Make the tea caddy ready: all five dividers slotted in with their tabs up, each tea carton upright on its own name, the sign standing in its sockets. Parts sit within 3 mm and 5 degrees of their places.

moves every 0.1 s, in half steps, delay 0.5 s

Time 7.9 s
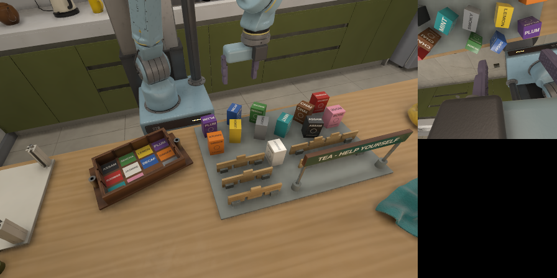C546 R528578387500600501403500478072e462502429

hold
B500505500
B500516500
B500531500
B500545500
B500552500
B500553500
B500549501
B500539501
B500525500
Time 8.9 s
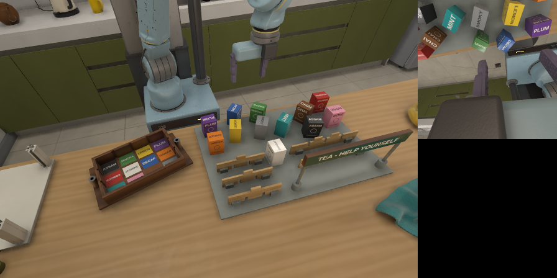C546 R540578390500600501403500478072e474502431

hold
hold
hold
hold
hold
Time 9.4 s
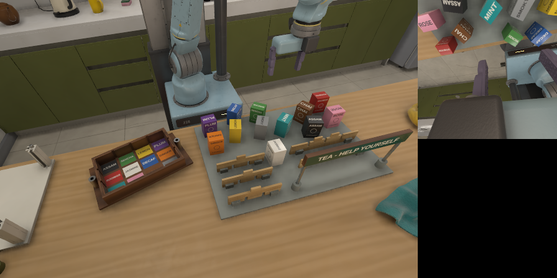C546 R563578396499600500403500477072e497502437

R502500499500500500491
R505496494500502500500
R512492486500506500482
R521492478500516500500
R527494468500530500491
R531498465500540500500
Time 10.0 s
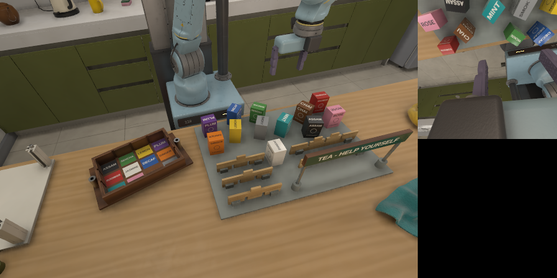C546 R563578395500600501403500477072e497502437

R535498463500546500489
R535498460500548500500
R535498460500548500489
R533500461500548500500
R533500461500548500488
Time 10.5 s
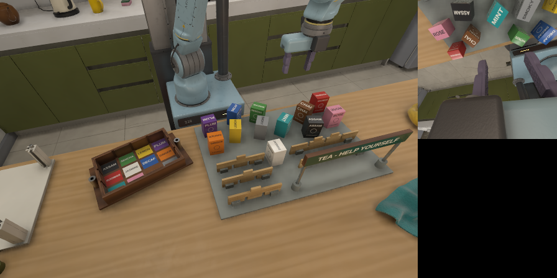C546 R568577390500600501400500494045e502505431

R535500460500548500500
R536502461499548498493
R533506461499548498500
R533508461500548500500
R533516461500548500500
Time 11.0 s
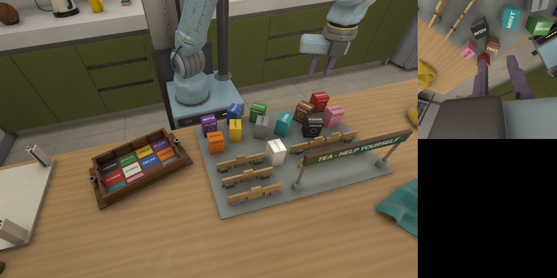C546 R577576379499600501407499538025e512512423

R535524463500548500500
R533534461500548500500
R533546461498544501500
R532566462500542500500
R531582468499534498500
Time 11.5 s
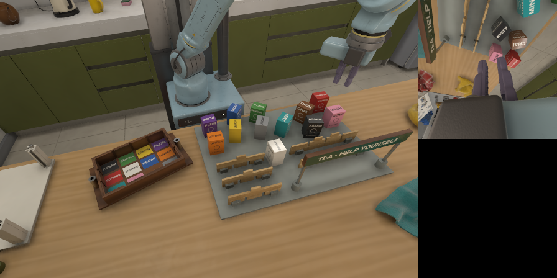C546 R586578369499600501434499575014e523520417

R521592475499522498500
R515596484499510498500
R509590489e511532477
R505574494500500500500e506526481
R502552499
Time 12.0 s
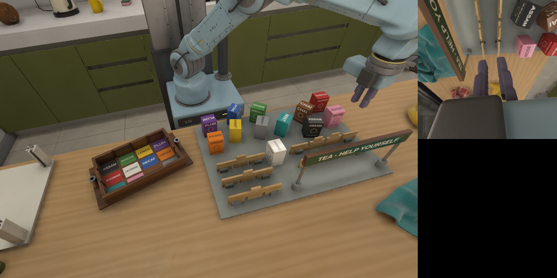C546 R595591359499600501470498595014e534534409

R501530502
R498514501
hold
hold
hold
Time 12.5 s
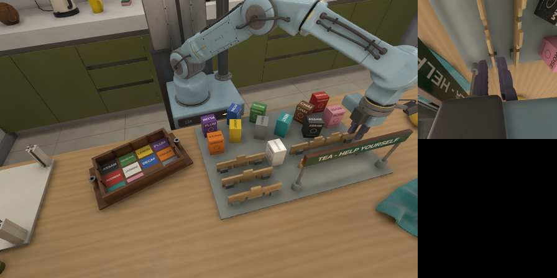C546 R598615355499600501478499597014e538542404

R500504500
R499510498
R498520497499500498500
R496528498
R498530501
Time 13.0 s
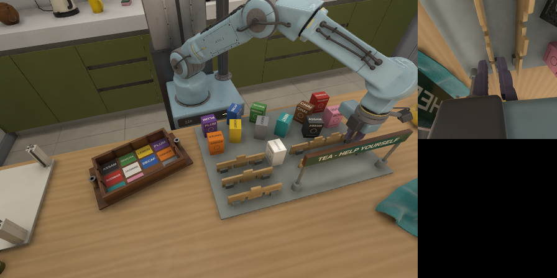C546 R598616355499600501477499597014e538542404

R500528503
R500522503
R498514501
R500506500
R500502500
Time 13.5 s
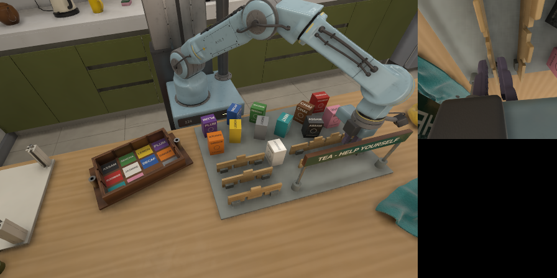C546 R598622355500600500477500597014e538543403

hold
hold
R500498500502500499491
hold
R500500500500500500500
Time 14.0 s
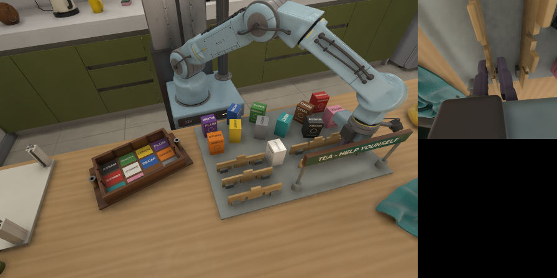C546 R598625355500600500477500597014e538544403

hold
R500500500500500500497
hold
hold
R500490500
R499476498
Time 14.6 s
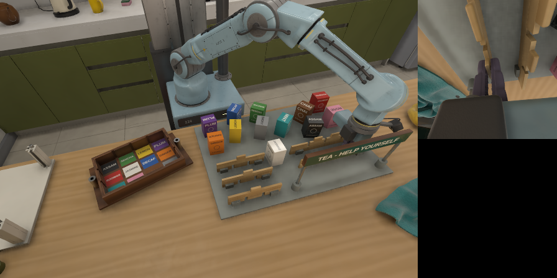C546 R598625355500600501477499597005e538544403

R494454499
R484438499
R456432500
R426438500500498500500
R407454498500496500500
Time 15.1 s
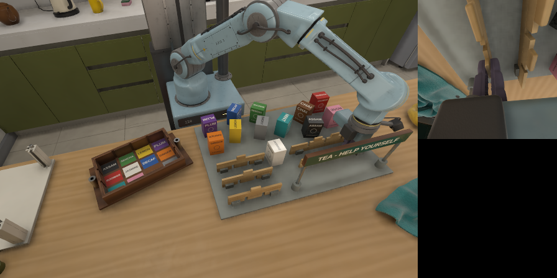C546 R598623355500600501477499597005e538543403

R398468500500494500500
R396482499501494502500e428446513
R391488500501492502500e429452512
R393494499501492502500e433460514
R393498499498494501500
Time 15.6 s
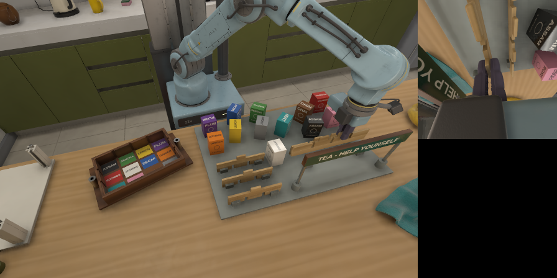C546 R583607355501600501476500597005e526529407

R392500497500494500500
R391500500501494502500
R393500499501492502500
R393500499500492500500
R393498499500494500500
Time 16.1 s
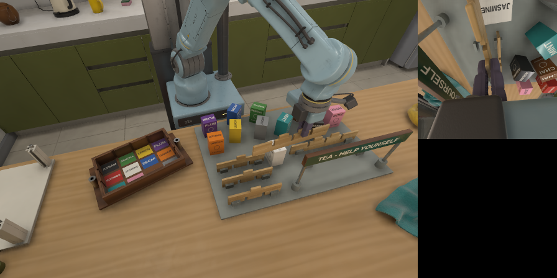C546 R554604355500600500470500595005e508516411

R392498497501494502500
R393500499501494502500
R393502499500494500500
R393500499500494500500
R392500497501492502500
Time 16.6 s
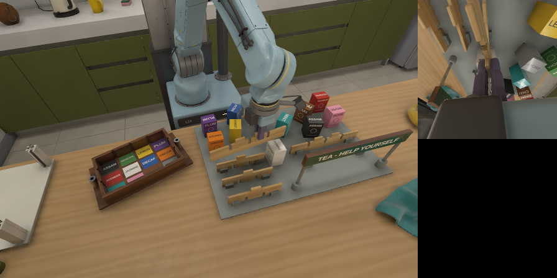C546 R525604354501600501463500593005e493510416

R390500498500492503500
R391500500498494501500e456496507
R391502500500494500500
R392506497501494502500
R394510497501494502500
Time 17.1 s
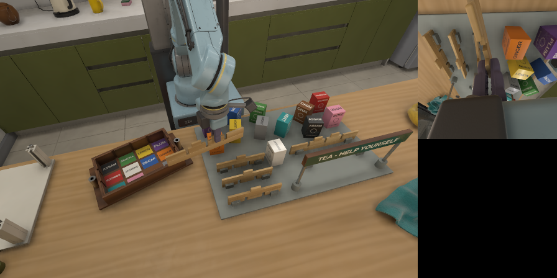C546 R493604354500600501456499590005e481507420

R397516498500494500500
R408526500500496500500
R428532500
R457532499
R484526499
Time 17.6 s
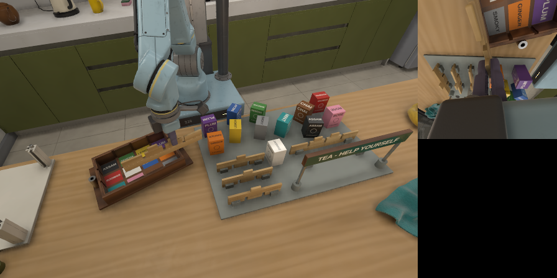C546 R466605354500600501452499587005e470507420

R498514501
R500504500
hold
hold
hold
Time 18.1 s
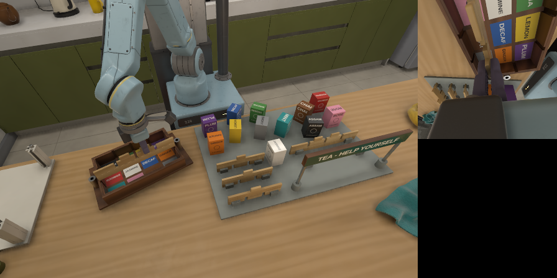C546 R451613354500600501450499587005e464510415

R498500504
R496500505
R498502504
hold
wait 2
R498500501499498498500
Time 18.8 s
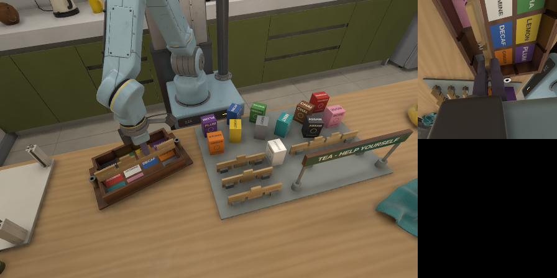C546 R450614354500600501450499587005e464510415

hold
R500502500
R503506500
R501510502
R500512500
R500512500
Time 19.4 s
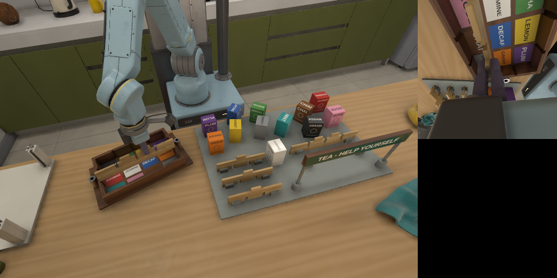C546 R450614354501600501449500586005e463510415

R500512500
R500510500
R500510500
R500510500
R500510500
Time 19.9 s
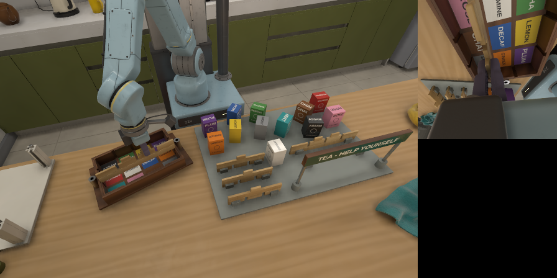C546 R450616355501600501449500586005e463511414

R500510500
R500510500
R500510500
R500510500
R500512500
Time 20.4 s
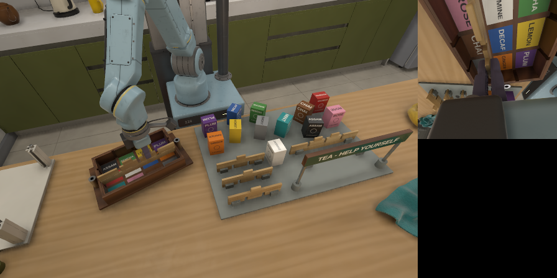C546 R450619355501600501449500586005e462511412

R500512500
R500510500
R500508500
R500508500
hold
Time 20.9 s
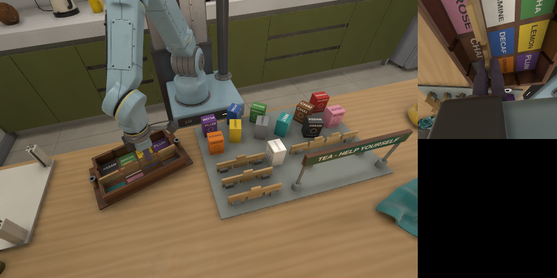C546 R450622355501600501449500586005e462513410

hold
hold
R500500500500500500507
hold
hold
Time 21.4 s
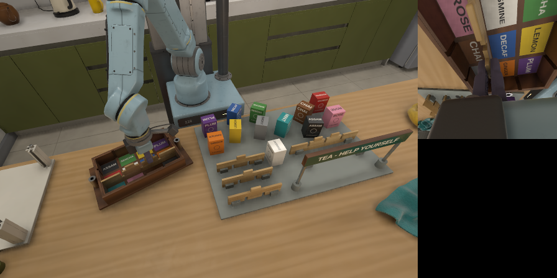C546 R450624355501600501449500586005e462513409

hold
R500494500
R502484499
R503470498
R506458498
R524454502
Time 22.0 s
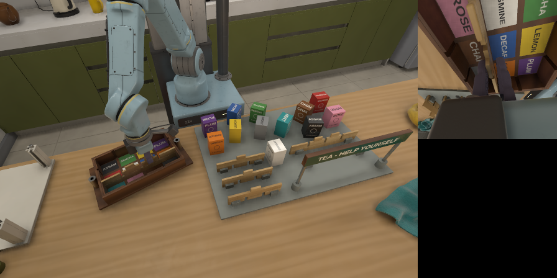C546 R450624355500600501449500586013e462513409

R552456504500502500500
R579466507500504500500
R595476508500506500500e534486523
R602486508500506500500
R603492509502506499500
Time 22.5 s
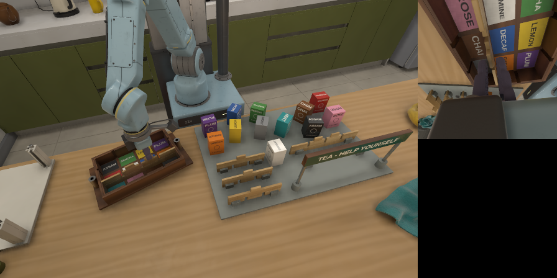C546 R451617354500600501449500586013e464510414

R605496508502508499500
R603498509500508500500
R605498508499508498500
R605500508499508498500
R602500508500508500500
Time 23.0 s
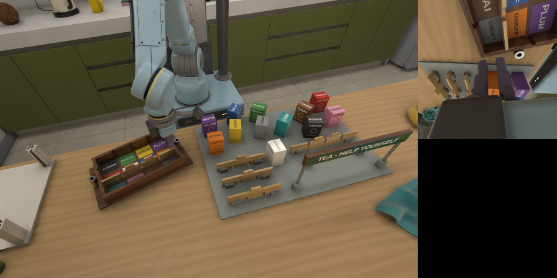C546 R474610356500600501453500588013e474507420

R603500509500506500500
R603500509500506500500
R602500508500508500500
R606500510502508499500
R603500509502508499500
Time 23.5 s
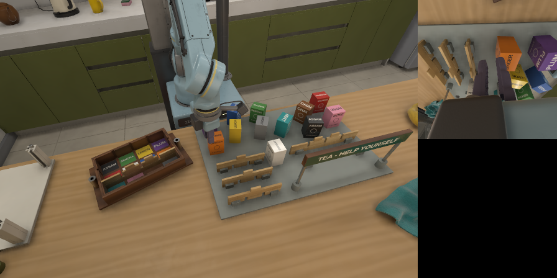C546 R503609358500600500460500592013e485507419

R605502508499508498500
R605502508499508498500
R603500509500506500500e548524485
R603502509500506500500
R605506508500508500500
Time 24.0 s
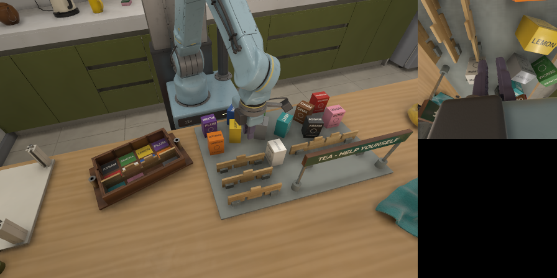C546 R531609361500600501467499594013e498510417

R605510508500508500500
R595516508
R579520507499502498500
R557522503499502498500
R530524501
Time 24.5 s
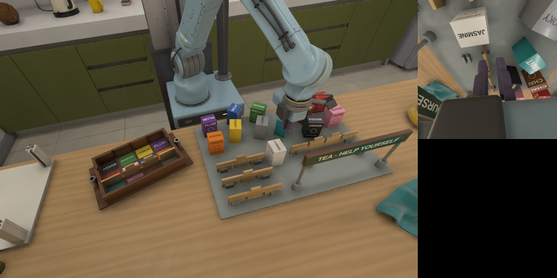C546 R559610363500600501474499596013e513517414

R512518499
hold
hold
R498500501
hold
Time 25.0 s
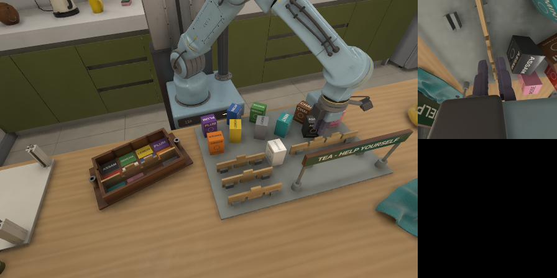C546 R580615365500600501477499597013e525525411

R500506500
R500514500503500500500
R500524500
R500532500
R500534503
R500528503
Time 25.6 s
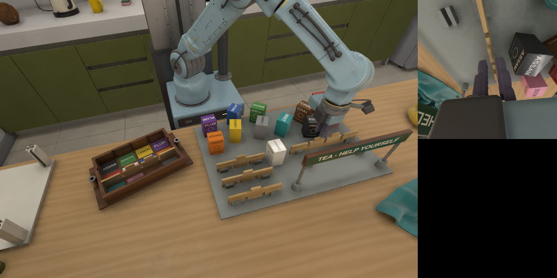C546 R580617365500600501477499597013e526526411

R500516503
hold
hold
hold
R500500500500500500493
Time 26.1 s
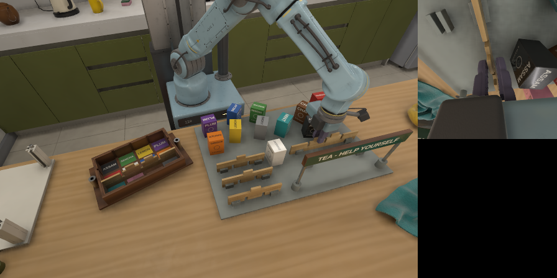C546 R580625365500600502477498597013e528529409

hold
hold
hold
R500500500500500500497
hold
hold
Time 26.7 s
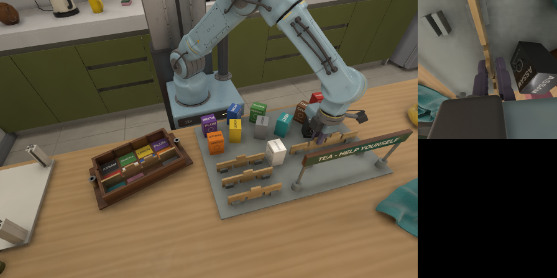C546 R580625365500600502477498597005e528529409

hold
R500494500
R500484500
R498466501
R496448501
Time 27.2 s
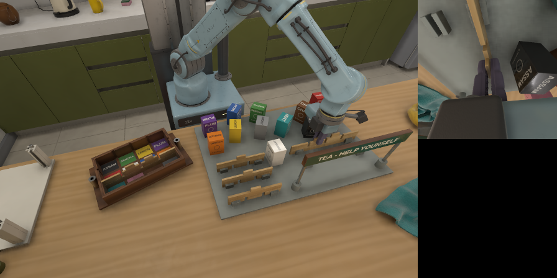C546 R580625365500600502477498597005e528529409

R484430499
R463420497e457460519
R439428497500498500500e442454519
R418448495500496500500
R403468496500496500500
R395486495500494500500
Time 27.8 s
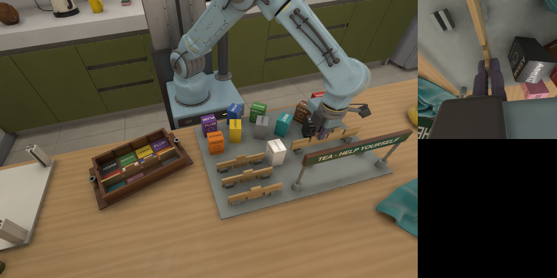C546 R580616366500600502477498597005e524524412

R396496493501494502500
R395500495501494502500
R393500496500494500500
R395500495500492500500
R396500493501494502500
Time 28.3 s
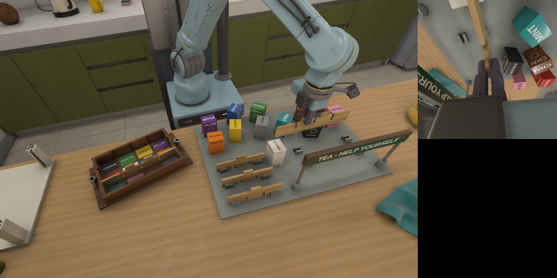C546 R556602364501600501474499597005e508513418

R394500493500494503500
R392500494498494501500
R395500495500494500500
R395500495500494500500
R395500495500492500500
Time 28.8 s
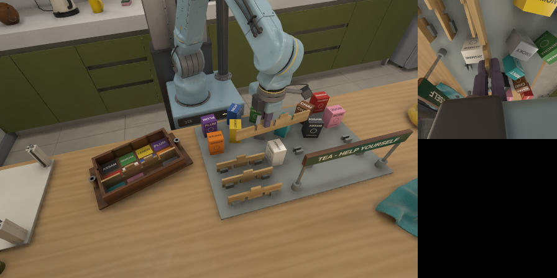C546 R531602363500600501468499595005e494507423

R395498495500492500500
R394500493501494502500
R396500493501494502500
R396500493500494500500
R395500495500494500500
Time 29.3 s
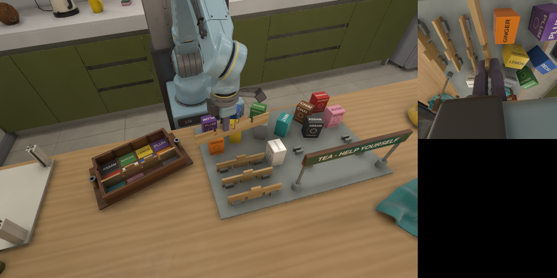C546 R499602361500600501462499592005e484504427

R395502495500494500500e460504492
R395504495498494501500
R392506494498494501500
R396512493501494502500
R396520493501494502500
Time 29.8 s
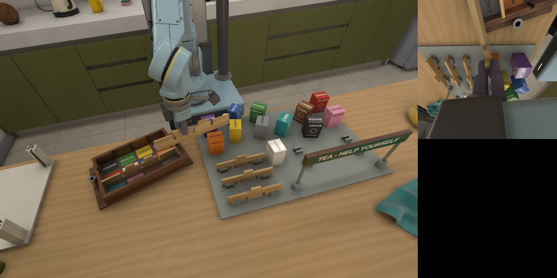C546 R473602360500600501457499590005e475504426

R409528494
R426538497500498500500
R453540497
R477534499
R496520501
